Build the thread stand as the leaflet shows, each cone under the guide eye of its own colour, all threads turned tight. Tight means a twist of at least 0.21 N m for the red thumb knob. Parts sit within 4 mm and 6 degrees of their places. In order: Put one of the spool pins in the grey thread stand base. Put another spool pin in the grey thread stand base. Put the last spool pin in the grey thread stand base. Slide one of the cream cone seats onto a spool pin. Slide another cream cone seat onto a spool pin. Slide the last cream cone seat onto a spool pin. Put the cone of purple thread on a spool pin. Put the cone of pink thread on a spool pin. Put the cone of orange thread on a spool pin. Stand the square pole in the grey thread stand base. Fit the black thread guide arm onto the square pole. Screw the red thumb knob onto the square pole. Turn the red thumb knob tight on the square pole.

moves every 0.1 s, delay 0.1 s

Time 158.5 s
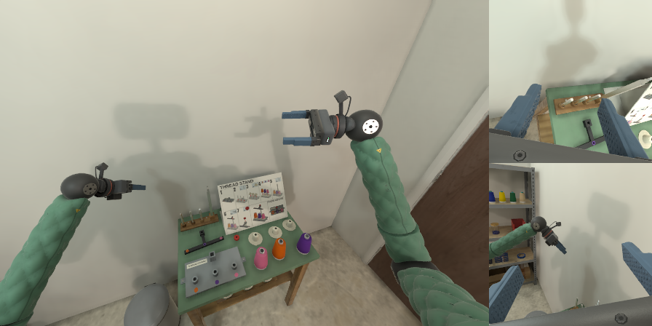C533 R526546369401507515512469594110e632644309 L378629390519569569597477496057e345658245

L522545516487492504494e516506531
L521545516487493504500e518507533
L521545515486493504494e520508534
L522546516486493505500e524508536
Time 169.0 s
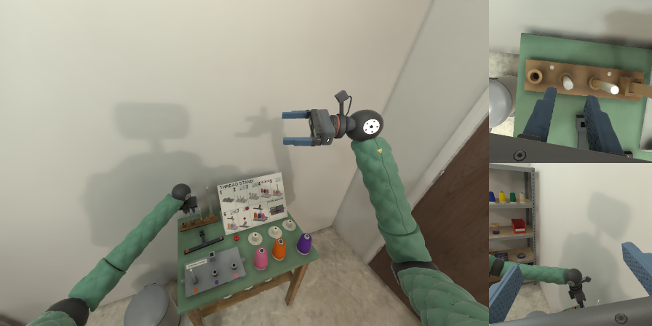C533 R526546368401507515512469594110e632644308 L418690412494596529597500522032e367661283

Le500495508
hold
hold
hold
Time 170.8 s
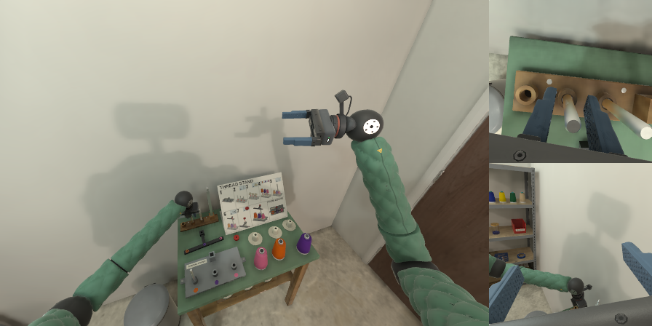C533 R526546368401507515512469594110e632644308 L416708416493595529597500523032e369662284

hold
L499498499500501500468
hold
hold
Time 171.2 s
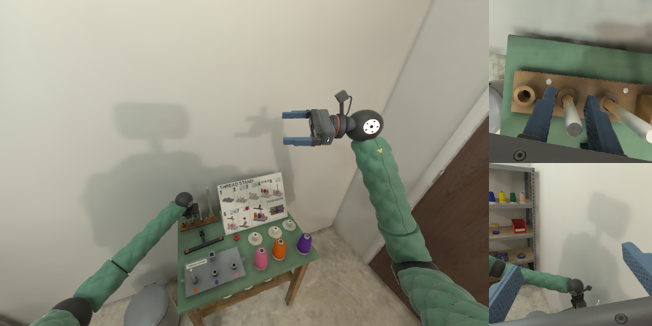C533 R526546368401507515512469594110e632644308 L416708416493595529597500523032e369662284

hold
hold
hold
L500490499
L500480499
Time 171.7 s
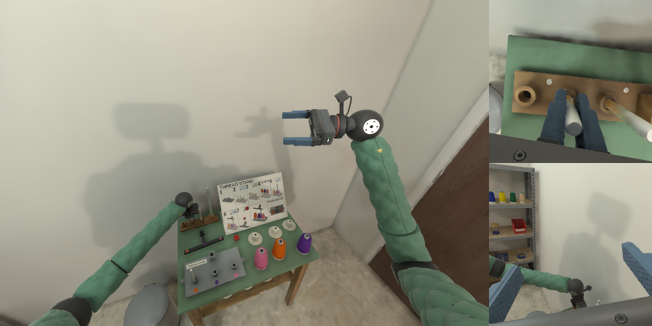C533 R526546368401507515512469594110e632644308 L416708416493595529597500522011e368662284

L502471496e501497507
L504470491500501500500
L511476479500503500500
L517483467500505500500
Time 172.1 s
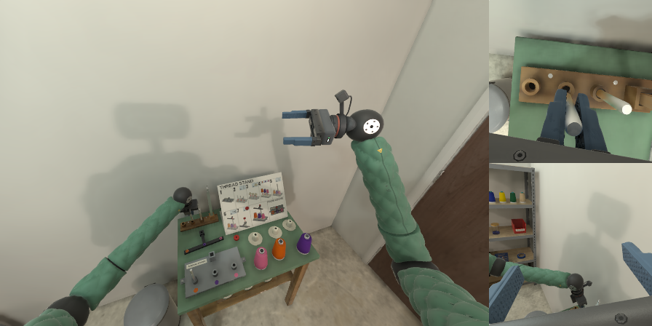C533 R526546368401507514512469594110e632644308 L417697413493595529598500521011e367660284

L523488457500507500500
L524488454500507500500
L526489451500508500500e495506480
L526490452499508500500
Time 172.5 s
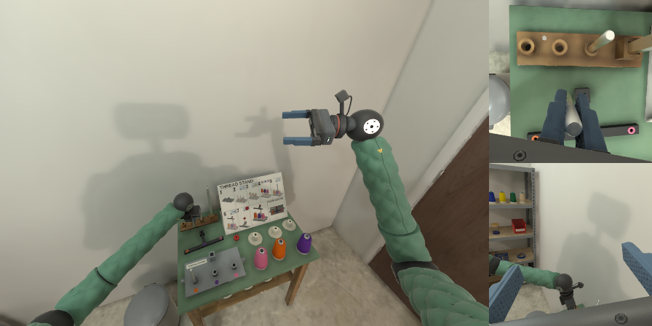C533 R526546368401507514512469594110e632644308 L427692396496595530599500512011e362661276

L528492453499508500500
L530495452500508500500
L531498452500509500500
L531500453500509500500
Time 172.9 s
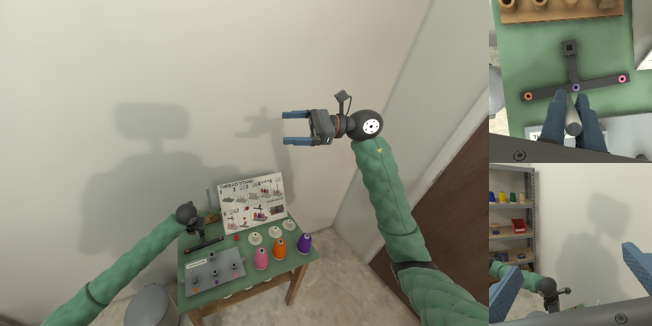C533 R526546368401507515512469594110e632644308 L439690377499595531600501501011e359663267

L532503455499508500500
L533506455499508499500
L533507456500508499500e509511485
L532508458500508500500
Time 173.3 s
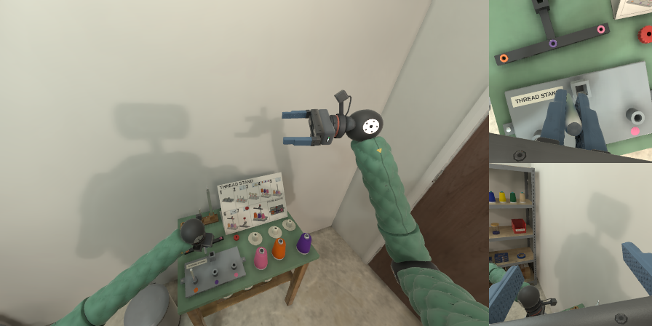C533 R526546368401507515512469594110e632644309 L452692359503595530599500489011e359665260

L527509465500507500500
L520510474500506500500
L511514484
L504517493
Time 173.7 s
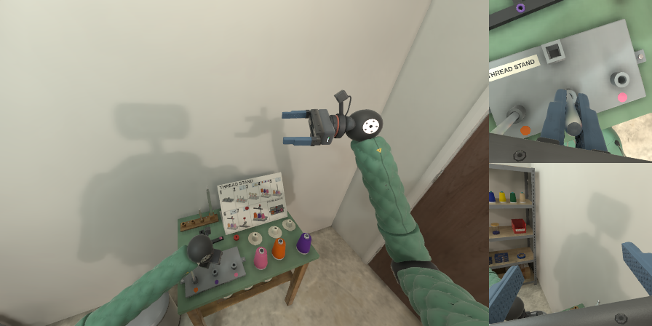C533 R526546369401507515512469594110e632644309 L462696346506595530598501479011e361669255

L500511498
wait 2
L500499499
hold
L500501499
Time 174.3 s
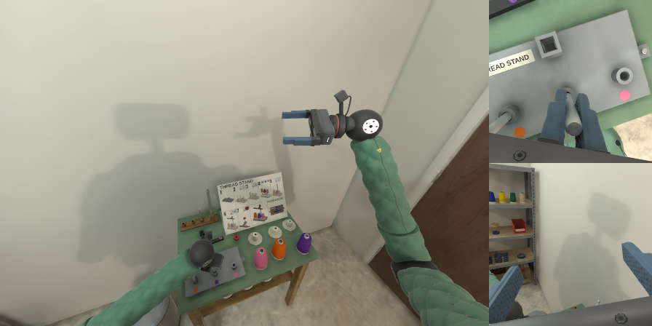C533 R526546368401507515512469594110e632644309 L463700345506595530598500479011e362670252

L499506499500500499500
L499510499
L499512499
L499513499
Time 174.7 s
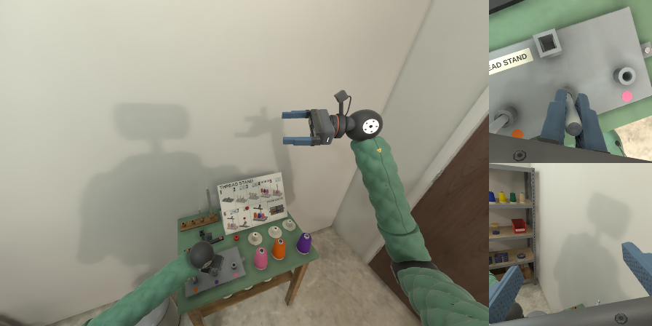C533 R526546368401507515512469594110e632644309 L463704345507595529598500479011e361670251

L499514499
L499510499
L500504499
L500501499
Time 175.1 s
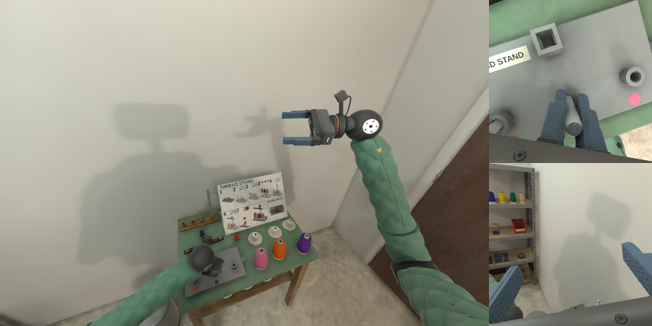C533 R526546369401507515512469594110e632644309 L463708345507595530598500479011e362670250

hold
hold
L500501499499500500521
hold
hold
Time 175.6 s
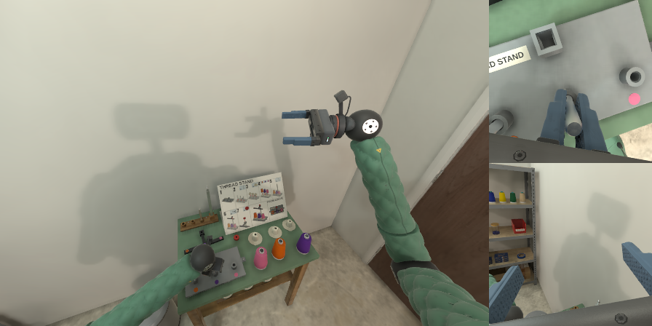C533 R526546369401507515512469594110e632644309 L463709345506596529598500479016e362671250

hold
L500495502
L502489508
L501483519
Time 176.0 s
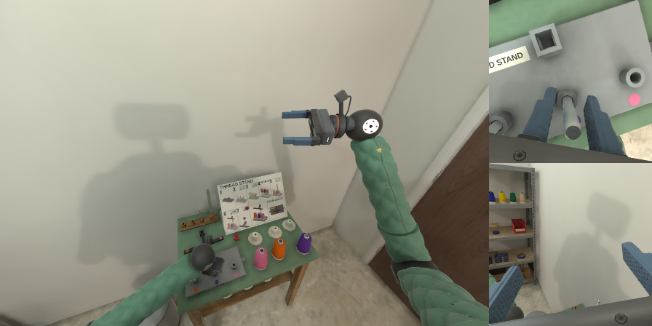C533 R526546368401507515512469594110e632644309 L463708346506596529598500479032e362671250

L496481532
L491483543
L487484550
L485486549501500500500
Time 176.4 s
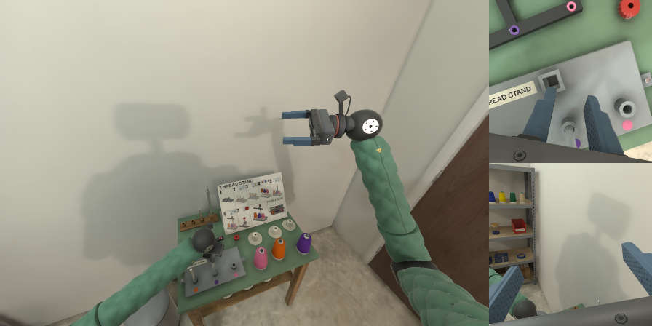C533 R526546369401507515512469594110e632644309 L461701360506596529598500479032e364670260

L482485550
L480486549
L478485549e505490529
L476486546
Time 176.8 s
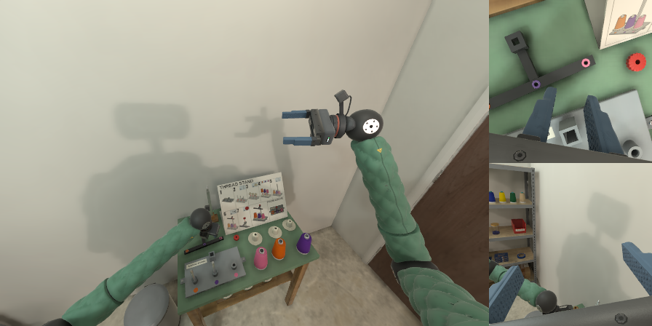C533 R526546368401507515512469594110e632644308 L454696381506595529598500479032e365665272

L473486545
L471486544
L469486544
L470488541
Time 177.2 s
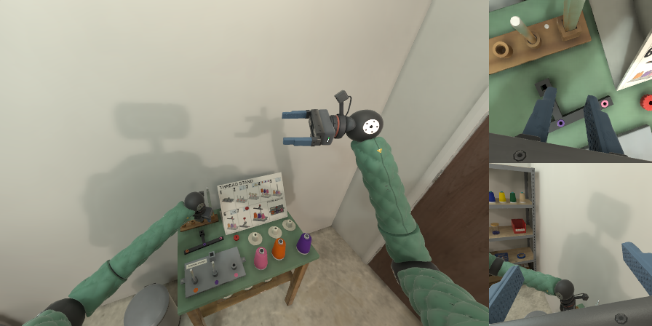C533 R526546368401507515512469594110e632644308 L443691400506595529598500479032e365660282

L470490540501499500500
L474494535e506492520
L481500525
L489503513
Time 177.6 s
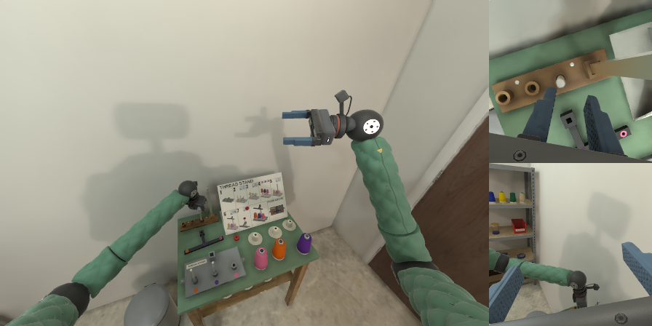C533 R526546368401507515512469594110e632644308 L432688416506595529598500480032e365655290

L494501505
hold
hold
hold
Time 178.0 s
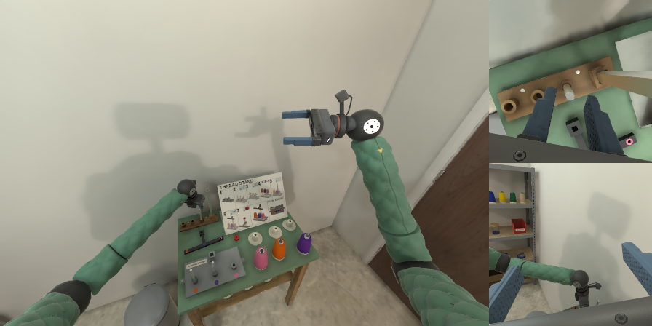C533 R526546368401507515512469594110e632644308 L430689418506595530598500480032e365654292

L500506500
L501515501
L501525502
L501529504
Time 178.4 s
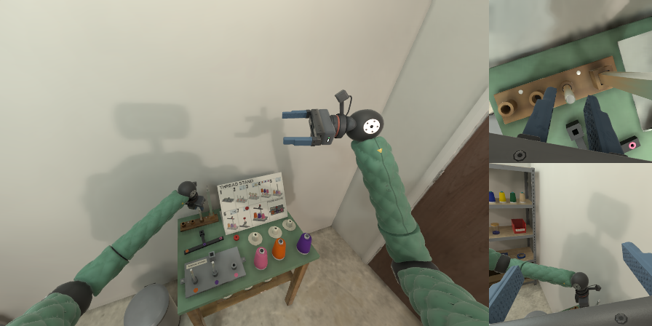C533 R526546368401507515512469594110e632644308 L430694419506595530598500480032e366655292

L501527503
L501522502
L500518501
L500515500
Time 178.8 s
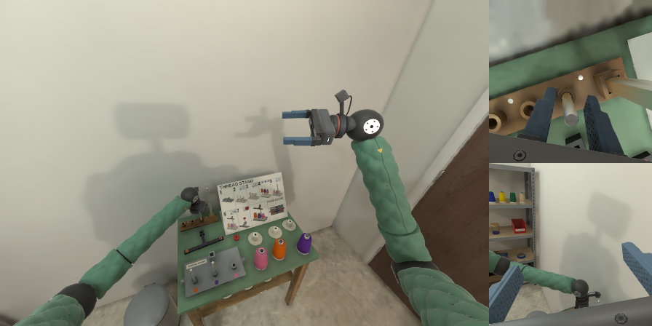C533 R526546368401507515512469594110e632644308 L430705420506595530598500480032e368657291

L500509499
hold
hold
L499498499501500499468
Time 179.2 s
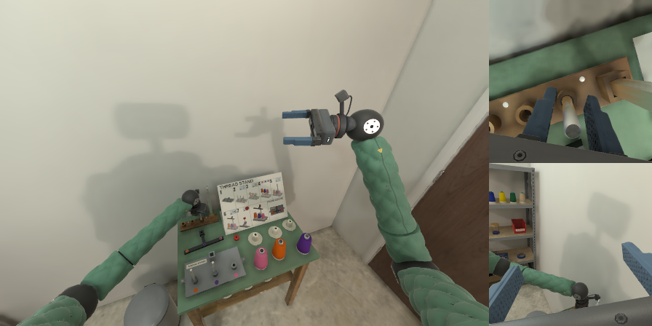C533 R526546368401507515512469594110e632644308 L430709420506595530598500480032e370658291

hold
L499498498500500500500
hold
hold
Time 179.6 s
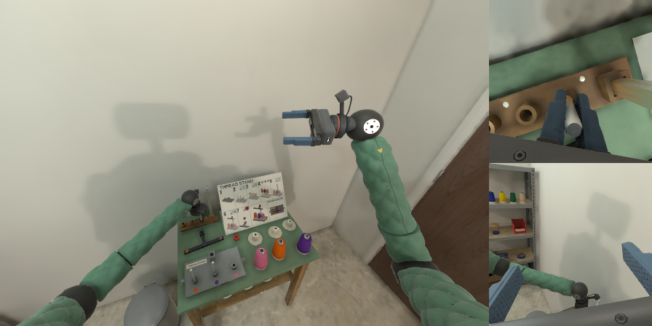C533 R526546368401507515512469594110e632644308 L430708420506595530598500480011e369658290

L500499499
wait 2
L500489499
L500479499e503498506
L501471496
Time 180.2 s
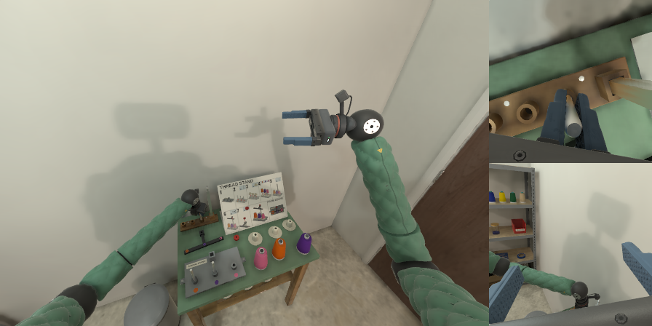C533 R526546368401507515512469594110e632644308 L430706420506595530598500480011e369658290

L505471490500501500500
L512478479500502500500
L519489467500503500500
L525497457500503500500
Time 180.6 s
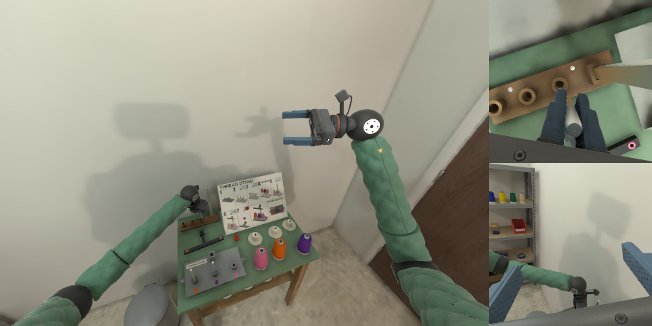C533 R526546368401507514512469594110e632644308 L434697414507595530598500478011e367657290

L528498452500503500500
L530499451500503500500e502512481
L532498452500503500500e505513482
L533498454499503499500
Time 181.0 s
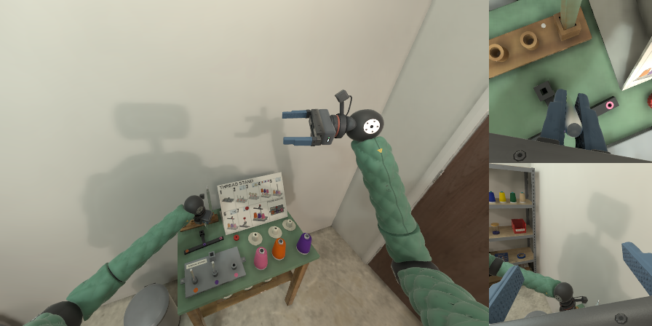C533 R526546368401507514512469594110e632644308 L446696396508595531597500474011e364661281

L535498455499504499500
L537498456500504500500
L538498457500503500500
L538497459500502500500
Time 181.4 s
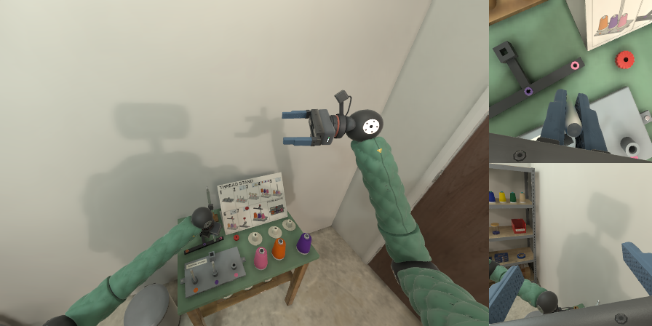C533 R526546368401507514512469594110e632644308 L460696378510595530595500469011e366665274

L539498459499503500500
L539498460500503500500
L537498462500503500500e521515494
L532500467
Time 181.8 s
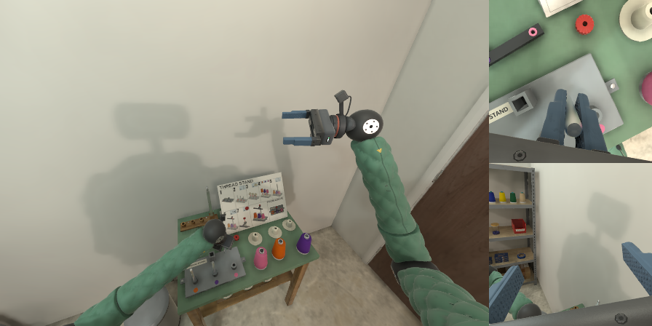C533 R526546368401507515512469594110e632644308 L476695361511595530594500466011e372670271

L524503475499502500500
L513510485
L505515493
L499512498
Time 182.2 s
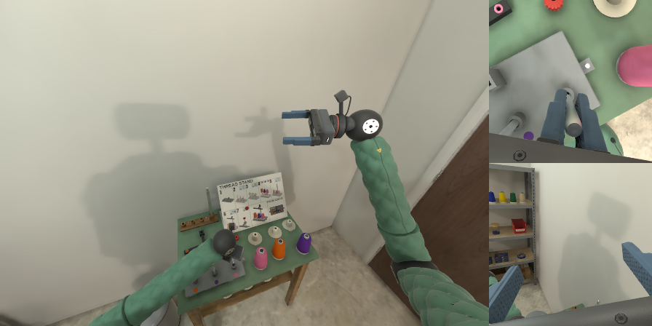C533 R526546368401507515512469594110e631644309 L485698353511595528593500463011e377675268

hold
hold
hold
hold
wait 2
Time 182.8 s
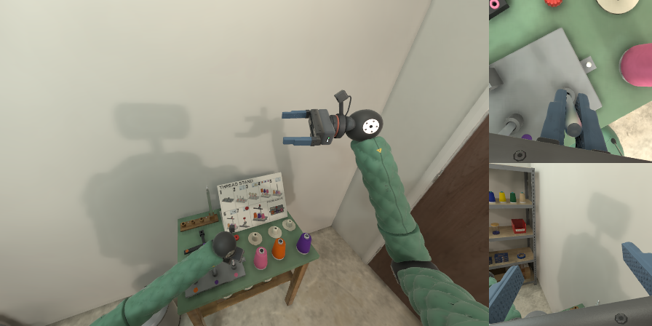C533 R526546368401507515512469594110e632644309 L485700353511595528593500463011e378675267

L498498499
hold
hold
hold
L500504499501500499500
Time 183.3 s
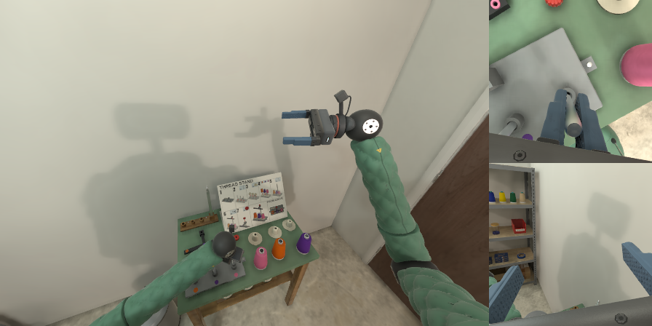C533 R526546368401507515512469594110e632644309 L485700353511595528593500463011e377675267

L500509499
L500512499
L499512499
L499514499
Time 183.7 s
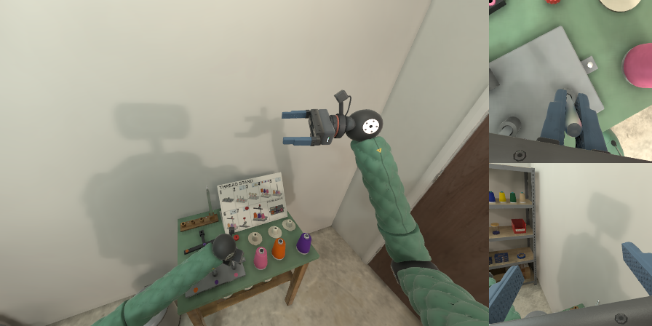C533 R526546368401507515512469594110e632644309 L485704353512595529593499464011e377675266

L499513499
L500508499
hold
hold
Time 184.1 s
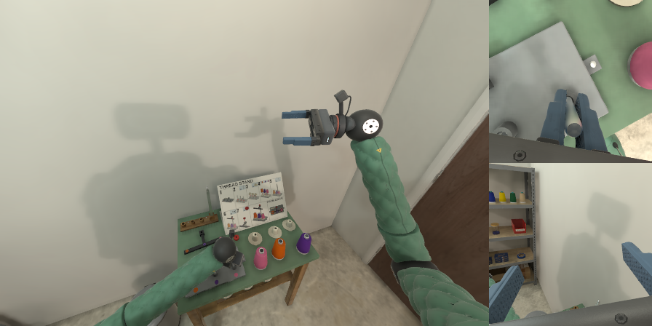C533 R526546368401507515512469594110e632644309 L485709353512595529593500464011e377676264

L499501499500500500521
hold
hold
hold
L502497503
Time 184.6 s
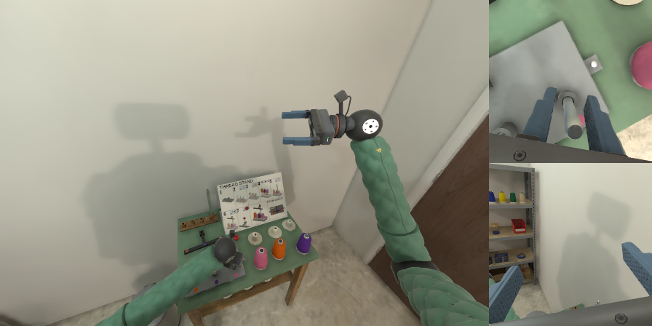C533 R526546368401507515512469594110e632644309 L485709353511595529593500464032e377676264

L505495512
L512494523
L522494533500501500500
L532494538500503500505
